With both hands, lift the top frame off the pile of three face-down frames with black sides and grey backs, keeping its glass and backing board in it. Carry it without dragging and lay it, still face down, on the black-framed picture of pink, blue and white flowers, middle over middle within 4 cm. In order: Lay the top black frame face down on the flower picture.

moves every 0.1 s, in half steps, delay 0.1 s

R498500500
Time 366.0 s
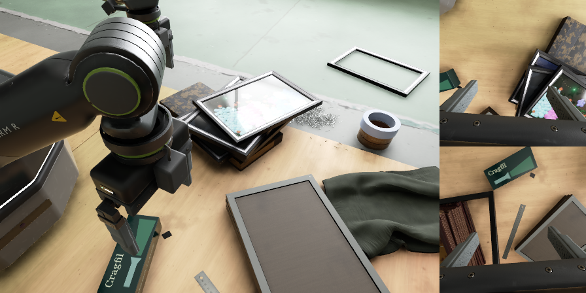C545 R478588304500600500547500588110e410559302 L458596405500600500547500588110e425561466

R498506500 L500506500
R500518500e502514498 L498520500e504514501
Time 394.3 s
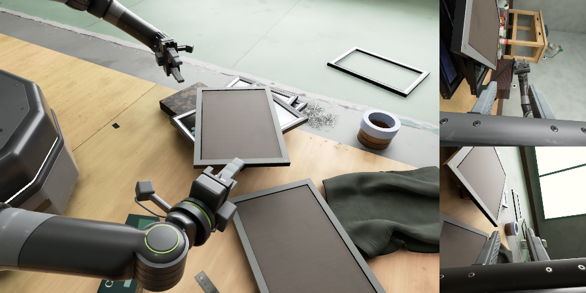C545 R506605337548524585524404513040e409574293 L468616445541500409500400500050e391569480

hold
L500502492509506496490
L498504483520512494500
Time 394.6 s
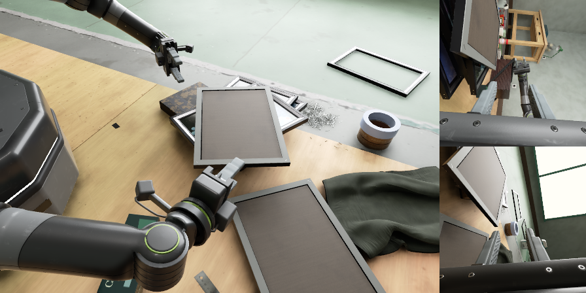C545 R506605337548524585524404513040e409574293 L468616445541500409500400500050e391569480

L497506477526516493500
L497506475528520492500
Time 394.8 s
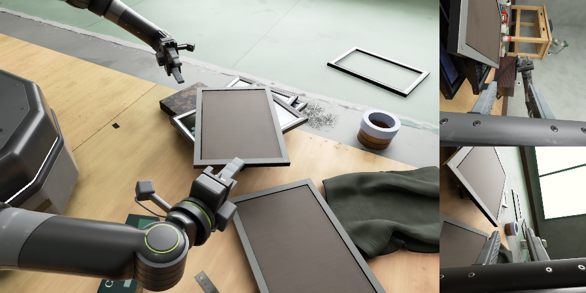C545 R506605337548524585524404513040e409574293 L467616443537506407498400493046e392567481

L500506473530520492500
L500508473530520492500
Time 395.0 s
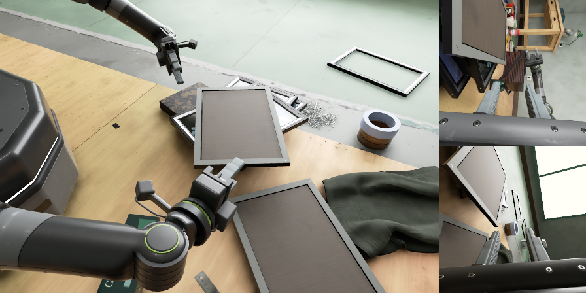C545 R506605337548524585524404513040e409574293 L467617440531514406494402483040e394564482

L498508473528520492500
L498508473528518492500
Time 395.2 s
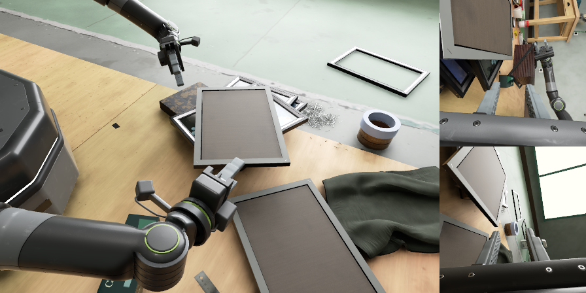C545 R506605337548524585524404513040e409575293 L467617437524525406489405472040e396560483

L500508473530518492500
L500508473530520492500
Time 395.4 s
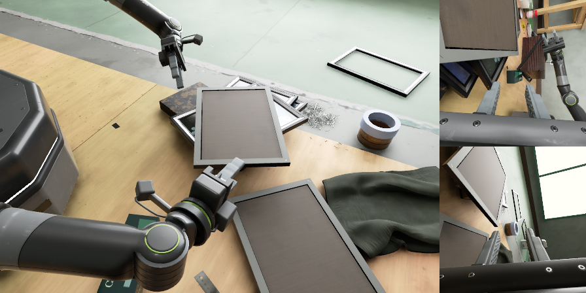C545 R506605337548524585524404513040e409575293 L467618434519534408484408463040e398556484

L500508471528520492500
L500508473528518492500
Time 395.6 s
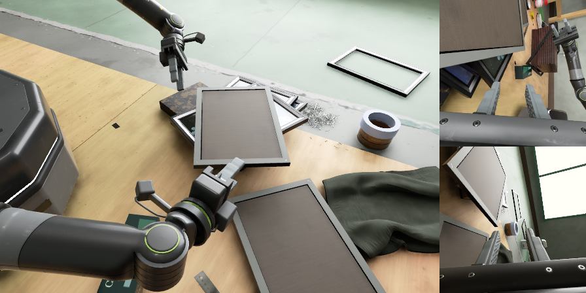C545 R506605337548524585524404513040e409575293 L467619431513544411478414454040e401552484

L500508473530518492500
L500510473530520494500
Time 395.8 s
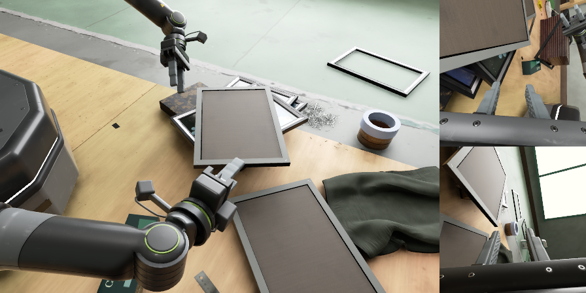C545 R506605337548524585525404513040e409575293 L467620428508553416472420447040e404549484

L500510473528520494500
L501510476528518492500
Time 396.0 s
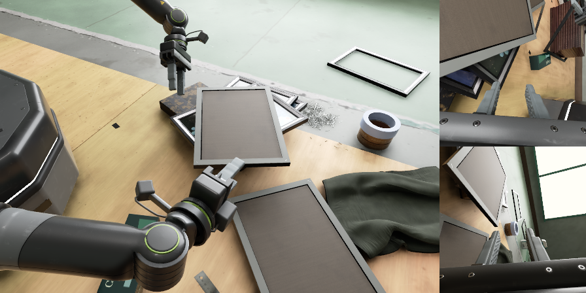C545 R506605337548524585524404513040e409575293 L467621425503562422466427441040e406547484

L501510476528518492500
L501510476530520492500
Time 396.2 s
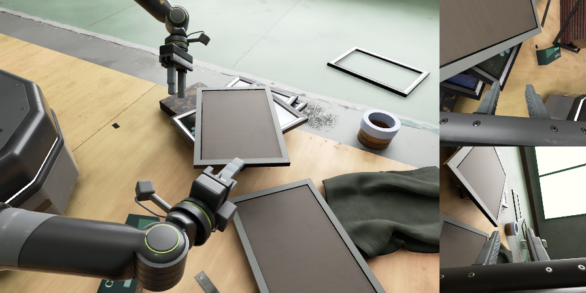C545 R506605337548524585524404513040e409575293 L467622422500570429459435436040e408546483

L501512478530520492500
L500512480528520492500
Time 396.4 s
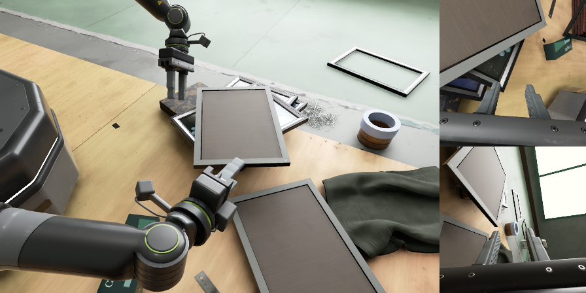C545 R506605337548524585524404513040e409575293 L467623419497578437452444432040e410547482

L502512480528520492500
L502512480530520492500
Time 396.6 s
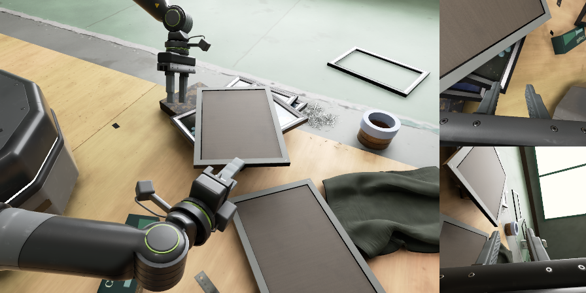C545 R506605337548524585525404513040e409575293 L467624417495584446446453431040e412551481

L502512482530518492500
L503512484528518492500
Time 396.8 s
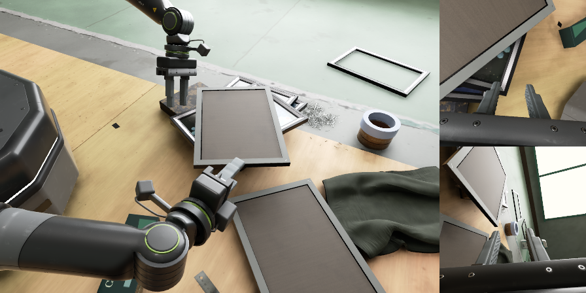C545 R506605337548524585525404513040e409575293 L467625415494590456439462430040e413557479

L503514484528520492500
L503514484530520492500
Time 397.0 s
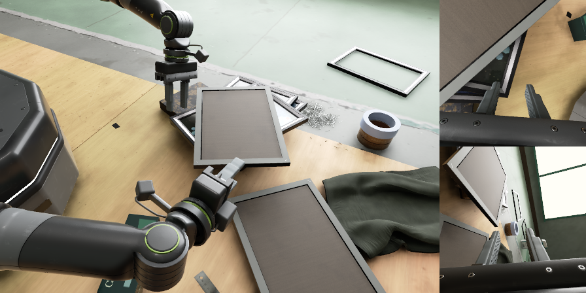C545 R506605337548524585524404513040e409575293 L467627413494594467433472431040e414564476

L503514486530520492500
L503514488528518492500
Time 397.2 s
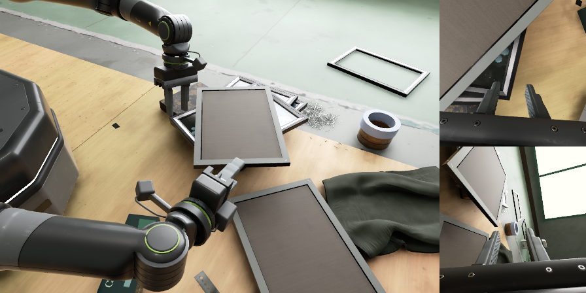C545 R506605337548524585525404513040e409575293 L468628411495597478427482434040e416573472

L502512490526516491500
L504510493524514493500
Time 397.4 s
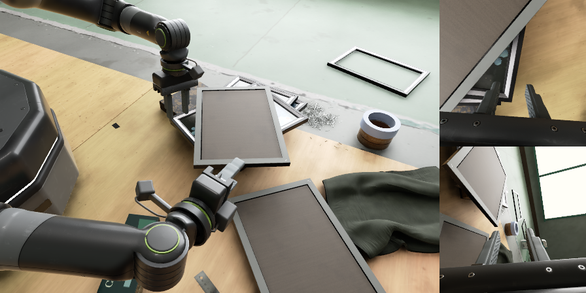C545 R506605337548524585525404513040e409575293 L468630410497599489422491438040e417582466

L501508496515510497500
hold
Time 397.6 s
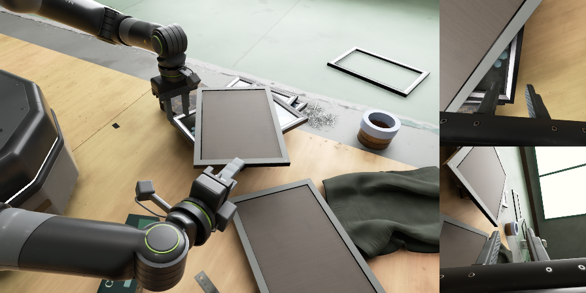C545 R506605337548524585525404513040e409575293 L469631409500600498419499442040e417589460

L500500500500500500500
hold
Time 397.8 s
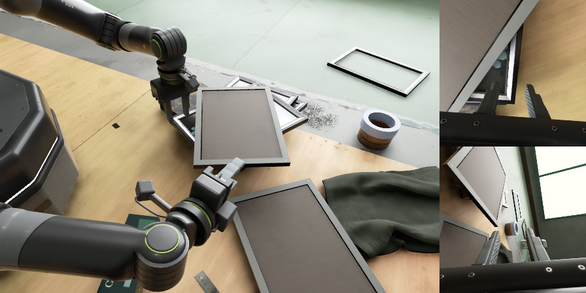C545 R506605337548524585524404513040e409575293 L468631409500600500418500443040e417591458

L500504500
L500518500
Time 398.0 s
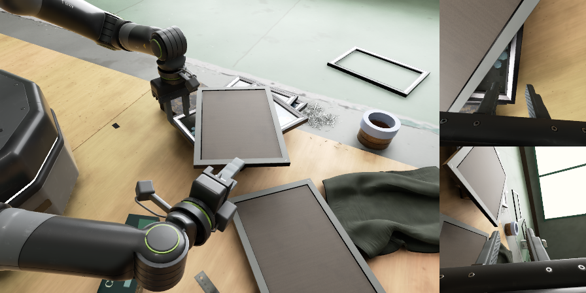C545 R506605337548524585524404513040e409575293 L469631409500600500418500443040e417591458

L498534500
L498534500
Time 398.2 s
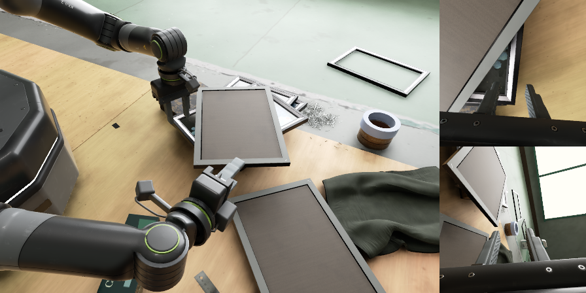C545 R506605337548524585524404513040e409575293 L469632409500600500418500443040e416592458

L500526500
L500516500
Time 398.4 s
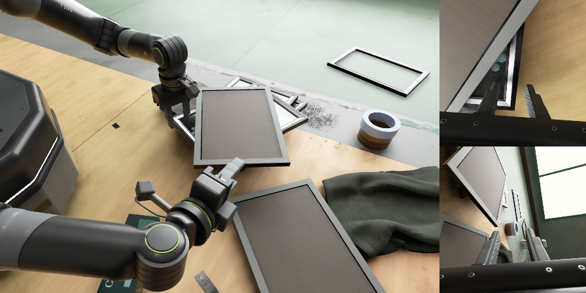C545 R506605337548524585525404513040e409575293 L468636409500600500418500443040e414594456

L500510500
hold
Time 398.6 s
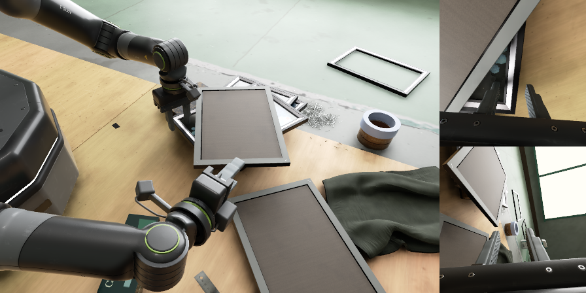C545 R506605337548524585524404513040e409575293 L468638409500600500418500443040e414596455

hold
L500500500500500500460
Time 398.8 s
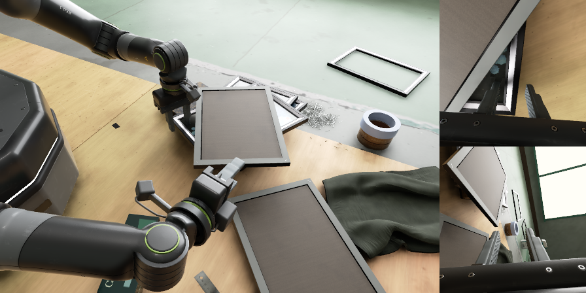C545 R506605337548524585524404513040e409575293 L469639409500600500418500443040e413596455

hold
hold
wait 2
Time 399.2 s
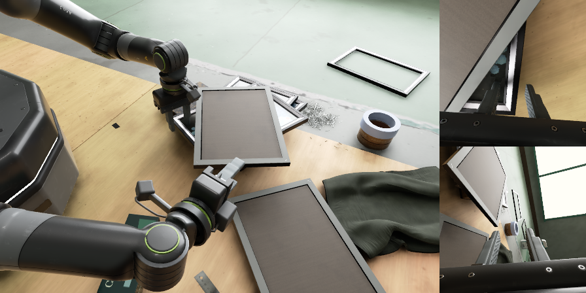C545 R506605337548524585524404513040e409575293 L469639409500600500418500443032e413596455

hold
hold
